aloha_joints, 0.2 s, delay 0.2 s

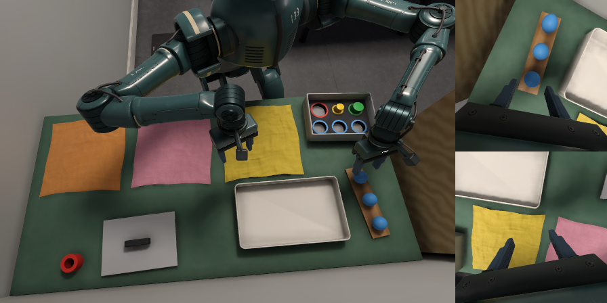R joints 116 65 -93 127 -78 95 -117, 368 -244 146, 18 0 -98, 0 -100 0, 70. L joints 103 27 -101 89 85 -74 54, 565 96 73, 34 -4 -94, -15 -99 -1, 57. Torso joints 254. Base. Camera 575 -362 798, -31 14 -94, 44 90 -1
[1.793, 0.479, -1.758, 1.551, 1.484, -1.287, 0.945, 0.52, 2.025, 1.128, -1.625, 2.221, -1.359, 1.658, -2.047, 0.64, 0.254, 0.000, 0.000, 0.000]

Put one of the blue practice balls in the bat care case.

[1.768, 0.467, -1.766, 1.533, 1.464, -1.266, 0.944, 0.47, 2.025, 1.128, -1.625, 2.221, -1.359, 1.658, -2.047, 0.64, 0.254, 0.000, 0.000, 0.000]
